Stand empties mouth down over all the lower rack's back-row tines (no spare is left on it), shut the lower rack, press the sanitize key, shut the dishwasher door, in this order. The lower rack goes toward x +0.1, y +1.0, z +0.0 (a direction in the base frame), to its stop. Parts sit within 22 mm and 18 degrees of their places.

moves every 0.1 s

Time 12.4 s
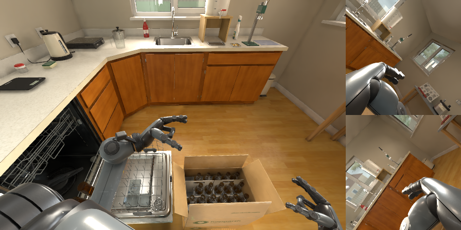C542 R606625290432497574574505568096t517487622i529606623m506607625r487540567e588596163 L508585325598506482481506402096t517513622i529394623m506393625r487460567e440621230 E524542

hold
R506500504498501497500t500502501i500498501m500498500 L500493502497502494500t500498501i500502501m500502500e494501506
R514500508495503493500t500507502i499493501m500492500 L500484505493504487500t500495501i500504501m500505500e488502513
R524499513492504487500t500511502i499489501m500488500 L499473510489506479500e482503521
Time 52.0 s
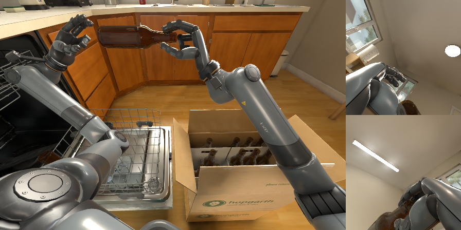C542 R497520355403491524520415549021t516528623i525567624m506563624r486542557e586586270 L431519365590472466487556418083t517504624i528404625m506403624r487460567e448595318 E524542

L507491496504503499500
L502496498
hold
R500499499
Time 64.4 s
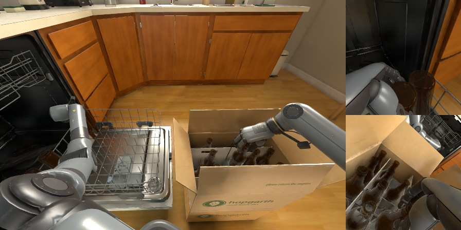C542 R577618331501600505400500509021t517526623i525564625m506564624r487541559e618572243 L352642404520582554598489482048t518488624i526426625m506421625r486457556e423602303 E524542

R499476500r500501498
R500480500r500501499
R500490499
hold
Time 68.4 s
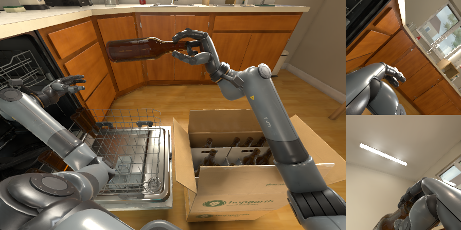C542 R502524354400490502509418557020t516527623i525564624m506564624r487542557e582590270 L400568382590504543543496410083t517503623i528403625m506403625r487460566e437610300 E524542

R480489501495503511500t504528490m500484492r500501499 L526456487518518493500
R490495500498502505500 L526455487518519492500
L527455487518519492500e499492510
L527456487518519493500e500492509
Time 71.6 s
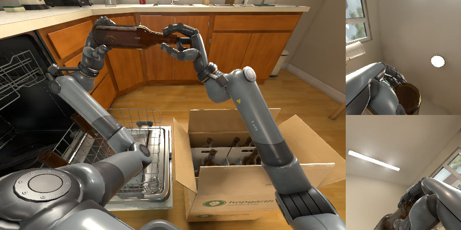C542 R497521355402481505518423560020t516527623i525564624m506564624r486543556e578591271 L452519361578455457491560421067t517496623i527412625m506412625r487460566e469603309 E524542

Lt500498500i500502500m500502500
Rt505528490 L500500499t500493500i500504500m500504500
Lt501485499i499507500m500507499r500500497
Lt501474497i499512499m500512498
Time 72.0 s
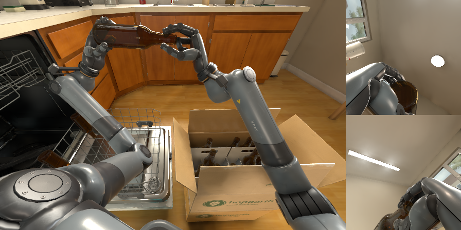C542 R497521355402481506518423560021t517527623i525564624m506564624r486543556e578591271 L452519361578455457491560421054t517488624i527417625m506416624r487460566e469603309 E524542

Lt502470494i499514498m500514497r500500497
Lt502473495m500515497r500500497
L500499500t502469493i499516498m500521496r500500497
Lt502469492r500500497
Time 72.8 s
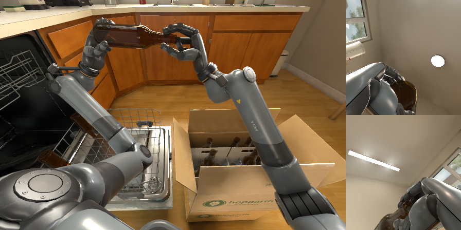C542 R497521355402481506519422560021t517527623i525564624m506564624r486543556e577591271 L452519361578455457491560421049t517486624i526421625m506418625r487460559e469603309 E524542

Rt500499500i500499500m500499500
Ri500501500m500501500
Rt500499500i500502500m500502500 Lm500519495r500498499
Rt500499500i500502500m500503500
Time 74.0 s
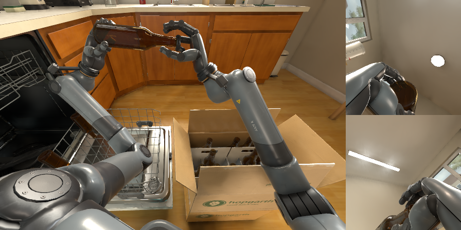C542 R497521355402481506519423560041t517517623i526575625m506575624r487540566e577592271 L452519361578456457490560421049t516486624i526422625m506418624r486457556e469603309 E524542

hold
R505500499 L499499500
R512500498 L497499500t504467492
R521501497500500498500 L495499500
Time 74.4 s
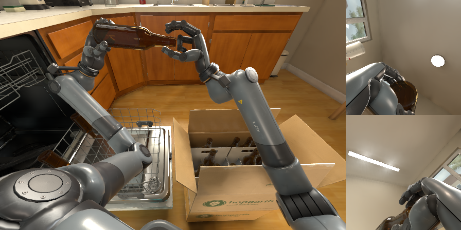C542 R499521355402481506519423560041t517517623i526575625m506575624r487540566e578592270 L451519361578456457490560421049t516486624i526422625m506418624r486457556e468603309 E524542

R529503496500501496500 L493499500
R530508495501502491500 L490503501498499500500
R524514494501502484500 L487510502496496502500
R517517493502502478500 L479520503494491505500
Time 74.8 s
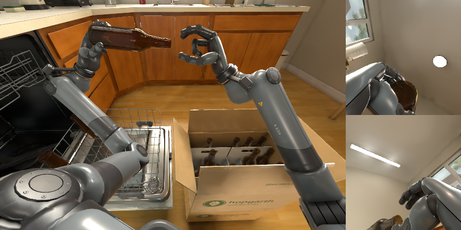C542 R510525353400494508509420560041t517517623i526575625m506575624r487540566e591589265 L447521362580456460492558419049t516486624i526422625m506418624r486457556e465604309 E524542

R514519493502503475500e542465488 L470529504491486508500
R515522494502503474500e538463487 L464536505488482509500
R517523495503502475500e530467487 L462538505487481510500
R520525496503501475500 L463539506487481510500
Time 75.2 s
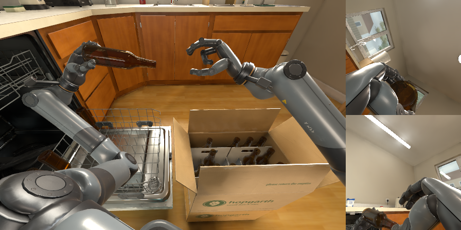C542 R517536350406530512482420557041t517517623i526575625m506575624r487540566e607574260 L433536365592463488506543410049t516486624i526422625m506418624r486457556e455610303 E524542

R522526496503500474500 L463539507487480509500e483511484
R524527496504499474500 L464539507487480509500e486510484
R526529497505498474500 L465538507487480510500e487509483
R528531498505497474500 L466538508487480510500
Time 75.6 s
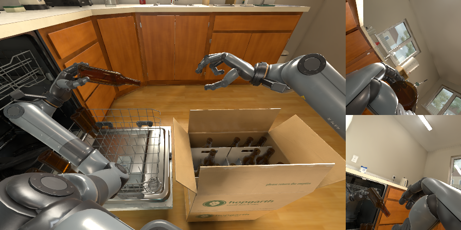C542 R528549349423563515452429552041t517517623i526575625m506575624r487540566e613565255 L417555369595478522528527408049t516486624i526422625m506418624r486457556e448615296 E524542

R530531499505496475500 L468536508487481509500
R533533499505494475500 L468536508487481509500
R535535500505493476500 L468535508486481509500
R537535500506492476500 L468534509486481509500
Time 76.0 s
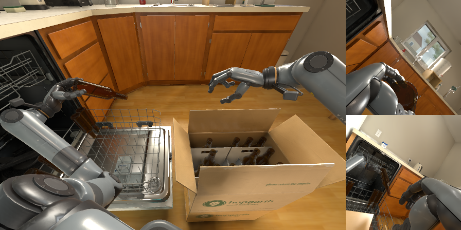C542 R543564349449585516426448542041t517517623i526575625m506575624r487540566e615562254 L403571374586498550550515415049t516486624i526422625m506418624r486457556e443618289 E524542

R539536500506491477500e503493497 L468534509485481509500
R540537500506490478500e502493499 L469532509485481509500
R541538500506490477500 L469531509484481508500
R542538500506489478500 L470530509483482508500e499499501
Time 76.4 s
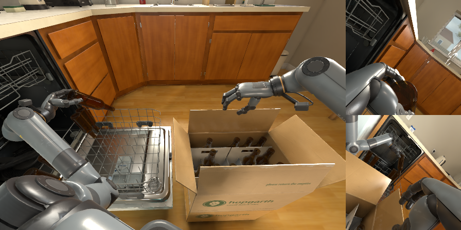C542 R561581349478596519407473526041t517517623i526575625m506575624r487540566e616560253 L388587378568523570571505430049t516486624i526422625m506418624r486457556e441619285 E524542

R541538500506488479500 L470529509483482508500
R536541500505490482500 L470527510483482508500
R526543499504493487500 L470525510482483507500t505467492
R515545499502496492500 L469524509481483507500
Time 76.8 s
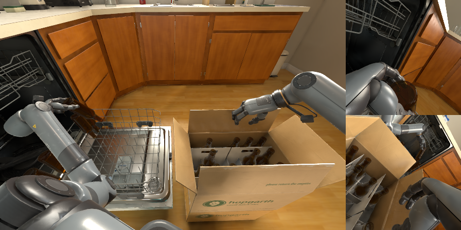C542 R577599349500597525401497511041t517517623i526575625m506575624r487540566e617562252 L373600382545549575586498449049t516486624i526422625m506418624r486457556e439618288 E524542

R505546500e498514498 L470523509481483507500
R500540500e498512499 L471521509481483506500
R500529499 L471519509482484506500
R500517499 L476515508484487505500
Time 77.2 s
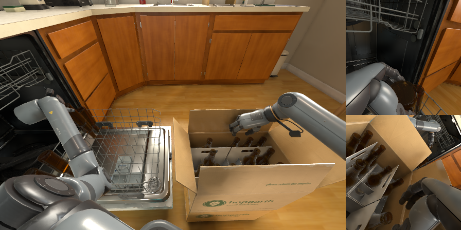C542 R579615349502597525400500510041t517517623i526575625m506575624r487540566e616568251 L359610385522572565596496473049t517486624i526422625m506418624r486457556e434614293 E524542

L483509506489491503500
L491504503494494502500
R500499500 L497501501
hold
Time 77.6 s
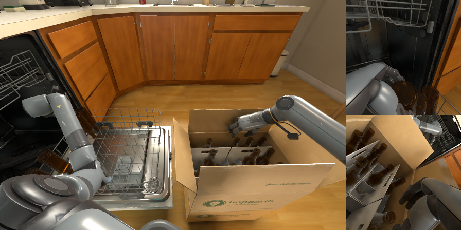C542 R579617349502597525400500510041t517517623i526575625m506575624r487540566e616568251 L354614386514580559598497482049t517486624i526422625m506418624r486457556e432611296 E524542

L500499500500500500500
hold
R500506500500499500500 L501501500499500500500
R499516499 L502504501498500501500
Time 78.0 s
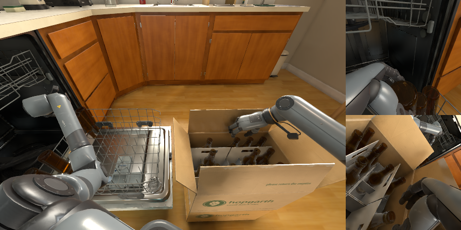C542 R578618349502597526400500509041t517517623i526575625m506575624r487540566e615569251 L354614386514580558598496482049t517486624i526422625m506418624r486457556e432611296 E524542

R499526499 L502508501497500502500
R500530500501500499500 L502513501497500502500
R500528500t500505501i499494500m500496501 L501516501
R500522500 L500519500499500500500
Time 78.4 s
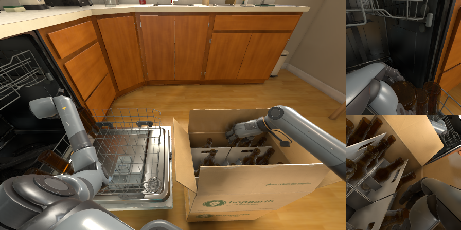C542 R578630349503597526400500509040t517518623i526574625m506575624r487540566e614574251 L355619387512583555598498482049t517486624i526422625m506418624r486457556e433612295 E524542

R500513500t500505500i499494500m500495500 L499522499500500499500
R500505500t500506500i499494500m500494500 L497525499500500498500
R500501500t500506500i499494500m500494500 L496528499500500497500
Rt500505500i499494500m500495500 L496528499500500497500
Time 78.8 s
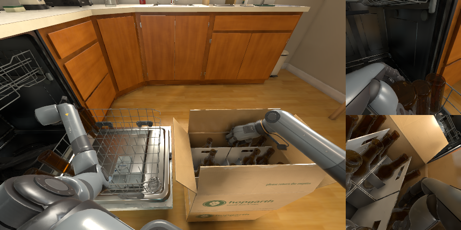C542 R578633349503596526400500509026t516524624i525567625m506567625r487540566e613575251 L354630386514583555598495482049t517486624i526422625m506418624r486457556e433613294 E524542

Rt500500499i500499500m500494500 L496526500500500497500
Ri500499499m500494499 L496523500500500497500t502467492
R500501499m500494500 L497518499
Rt501509499i499494499m500498499 L498512499500500499500
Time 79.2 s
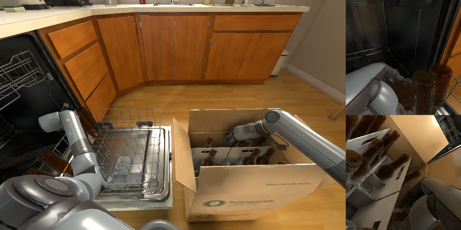C542 R578633349503597526400500509025t516522624i525565625m506562625r487540566e613575251 L353641386518582554598491481049t516486624i526422625m506418624r486457556e432613293 E524542

Rt502522495i499488497m500494497r500500498 L499506500
Rt503527492i499486496m500491495r500500497
R500498500m500490495
R499493501t503526492i499485495m500489495r500500497
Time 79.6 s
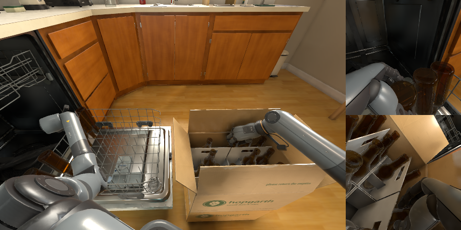C542 R578633349503597526400500509021t516526623i525564625m506562624r487540564e613575251 L352642386518582555598491481049t516486624i526422625m506418624r486457556e432613293 E524542

R498486502r500500497
R497479502t504529490i499483494m500487494e503489502 L500500499
R497475502t504531489i499482494r500500497
R497475502t505533488i498481493m500486493
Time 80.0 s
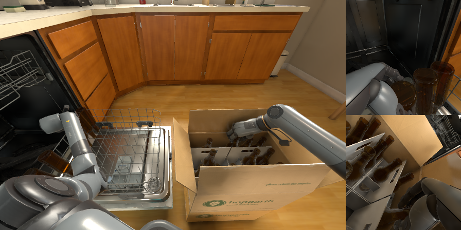C542 R577626350503597526400501509021t516526623i525564625m506562624r487540561e614572252 L352643386518582554598491481049t516486624i526422625m506418624r486457556e432613293 E524542

R498476502r500501497
R499477501
R499476501
R499475500r500501499 Lt505467492m500519496
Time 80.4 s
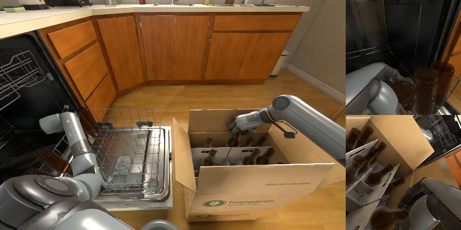C542 R576616350503596526400501509021t516526623i525564625m506562624r487541558e615568252 L352643386518582554598491481049t516486624i526422625m506418624r486457556e432613293 E524542

R499480500
R500489500
hold
hold
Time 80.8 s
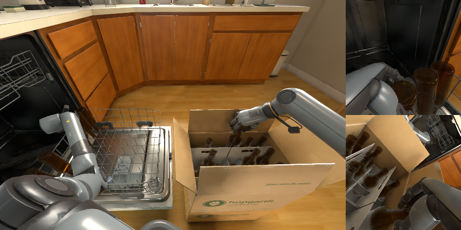C542 R576611350503597526400501509021t516526623i525564625m506562624r487542557e615567252 L352643386518582554598491481049t517486624i526422625m506418625r486457556e432613293 E524542

R500500500
hold
hold
R500500501
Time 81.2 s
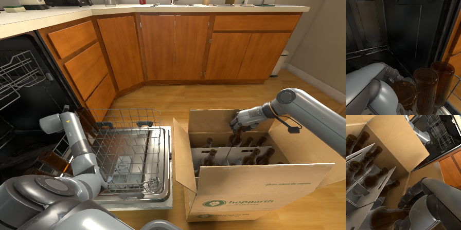C542 R576611350503597526400501509021t516526623i525564625m506562624r487542557e615567252 L352643386518582554598491481049t517486624i526422625m506418625r486457556e432613293 E524542

hold
hold
hold
R500492499 Lt501483497i500507499m500510498
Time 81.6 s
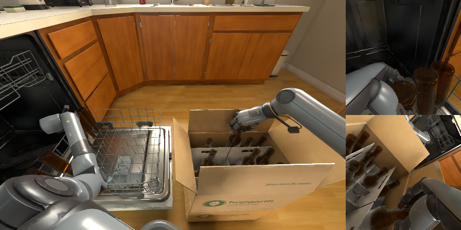C542 R576611351503597526400501509021t516526623i525564625m506562624r487542557e615567253 L352643386518582554598491481049t517486624i526422625m506418625r486457556e432613293 E524542

R500483499 Lt501500500i500501500m500501500
R500469499e503485501 Lt500501500i500499500m500499500
R500457499e503480502 Lt500501500i500498500m500498500
R501446499500500501500e502478503 L500499500t500501500i500498500m500498500
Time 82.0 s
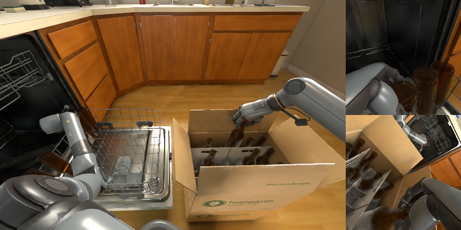C542 R576599350503596526400501509021t516526623i525564625m506562624r487542557e616561253 L352643386518582554598491481054t517489624i527420625m506416625r486457556e432613293 E524542

R501443499e500476506 Lt500502500i500497500m500497500
R496447498499500505500 Lt500508500i501492500m500492500r500501504
R489456497497501511500 L500498500t500512500i501488500m500488500r500501505
R482466497495501518500 L499493498t500509500m500491500r500501505
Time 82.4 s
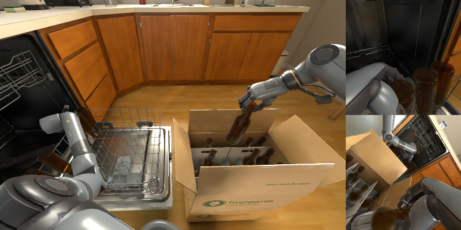C542 R574578349495597524401493510021t516526623i525564625m506562624r487542557e616554255 L352642386518582554598491481069t517495624i527412625m506408625r487458559e432613293 E524542

R476472496494501522500 L499486495m500496500r500501505
R472476496494502524500 L498476491501500499500m500501500r500501505
R471476498494502525500 L500467488502502499500t500504500i500496500m500499500r500501504
R469475499494502525500e496511504 L509460488505506497500
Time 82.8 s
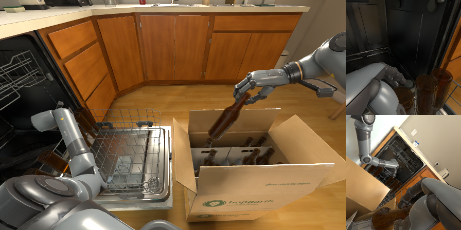C542 R562566348463592516409461514021t516526623i525564625m506562624r487542557e614557257 L352633383519581556598490481079t517501624i528406625m506404625r487459565e431614292 E524542

R468475500495502525500e496511504 L520459490509510494500
R467475501495503525500 L528457492513513491500r500500501
R466474502495503525500 L533456492516516490500
R465474503495503525500 L535455493517518490500
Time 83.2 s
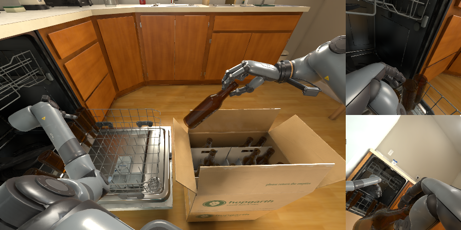C542 R547555348434574512429433521021t515526623i525564625m506562624r487542557e612563258 L363614379537567564591485462084t517504624i528403625m506403625r487460567e434616290 E524542

R463473504495504525500t507532488i498480493m500486494r500501499 L535455494516518490500
R462473505495505524500 L533456495516518490500
R460473506495505524500e483526508 L532457495516519490500
R458473506495505525500 L531456495516519490500
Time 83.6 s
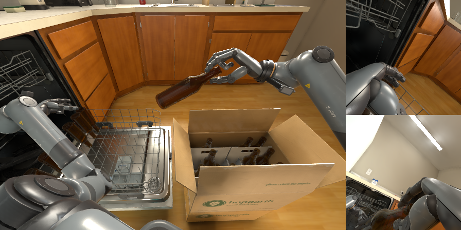C542 R529542350413547512458415531020t517526623i525565625m506562625r486543556e607572261 L378595377562545564576486437084t517504624i528403625m506403625r487460567e435615291 E524542

R458472506495506525500 L530456496516519490500
R457472506494507525500 L530456496516519490500
R456473506493507525500e472524511 L530456497516519490500
R456475505493507524500 L530456497517519490500
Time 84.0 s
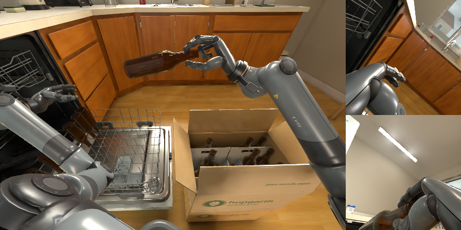C542 R511529353403515517493409541020t518526623i525565625m506562624r486543556e597582266 L392576375583521552555494416084t517504624i528403625m506403625r487460567e436612297 E524542

R459476503494506522500t503531489i498479492 L530456497517520490500e497493510
R469482501495505517500 L529457496516519490500e495494506
R480488501496504511500 L528458496516519491500e494495504
R490494500498502506500 L529458496516519491500e499493509
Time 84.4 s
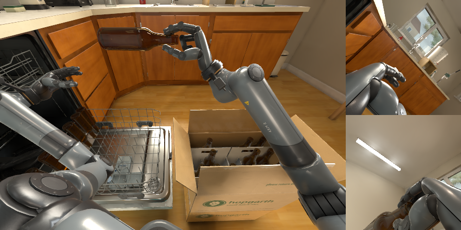C542 R498521355403493524518414548020t518526623i525564625m506562624r486543556e588585270 L405556373595499530530510405084t517504624i528403625m506403625r487460567e435609301 E524542

L529459496516519491500
L528459496516518491500
L528459495516518491500e505490512
L529460494516518490500e506491511
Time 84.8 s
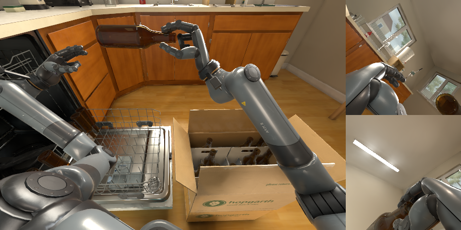C542 R496520355403491524520415549020t518526623i525564625m506562624r486543556e587585270 L418538370599483501506531405084t517504624i528403625m506403625r487460567e437604307 E524542

L528462493516518490500
L528462493516517491500
Rt502531489m500487494 L527464493515516492500
L521472494511512493500
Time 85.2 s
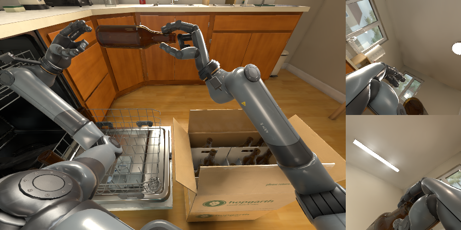C542 R496520355403491524520415549020t517526623i525564625m506562625r486543556e587585270 L429521366592474471488553416084t517504624i528403625m506403625r487460567e443598314 E524542

L513482496507508495500
L507491497504504498500
L502497499
hold
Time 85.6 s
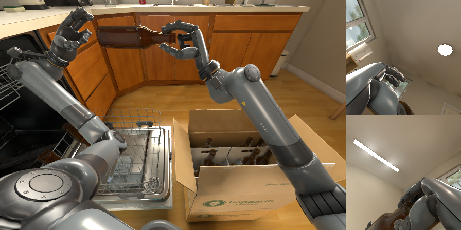C542 R496520355403491524520415549020t516526623i525564625m506562625r486543556e587585270 L433516364588473462484559421084t517504624i528403625m506403625r487460567e446596317 E524542

hold
hold
hold
hold
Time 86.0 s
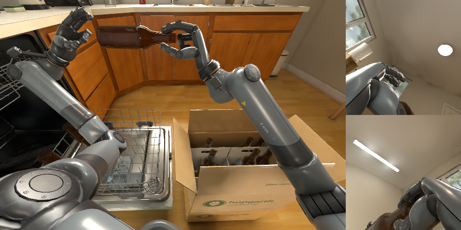C542 R496520355403491524520415549020t516526623i525564625m506562625r486543556e587585270 L433516364588473462484559421084t517504624i528403625m506403625r487460567e446596317 E524542

hold
R500499499
hold
hold
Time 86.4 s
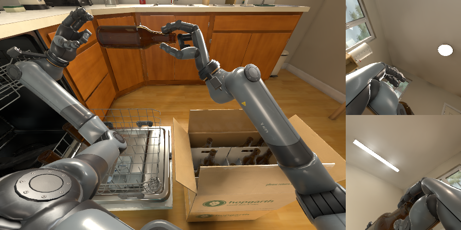C542 R497520355403491524520415549020t516526623i525564625m506562625r486543556e587585270 L433516364589473462484559421084t517504624i528403625m506403625r487460567e446596317 E524542

hold
L505507504499503496500
L511515509498506492500
L515521515498509488500
